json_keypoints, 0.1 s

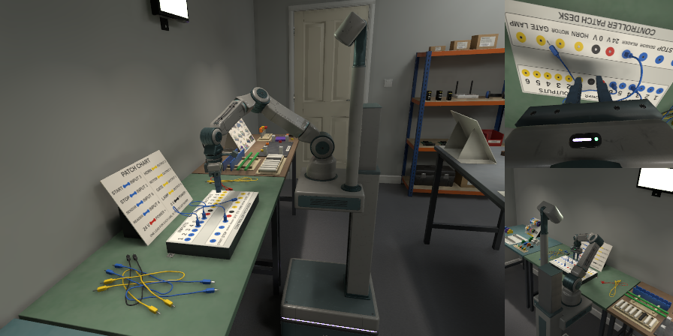R 472 367 152, -6 -1 -100, -24 97 0, 27. Base. Camera 36 1477 639, 24 -92 -32, -97 -23 -5
{"arm": {"points": [478.4, 367.9, 271.8, 477.3, 343.9, 152.0, 466.2, 389.4, 152.1]}, "base": [0.0, 0.0, 0.000]}

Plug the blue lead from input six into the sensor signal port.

{"arm": {"points": [499.4, 354.4, 258.3, 473.6, 318.1, 144.4, 455.9, 361.4, 144.2]}}
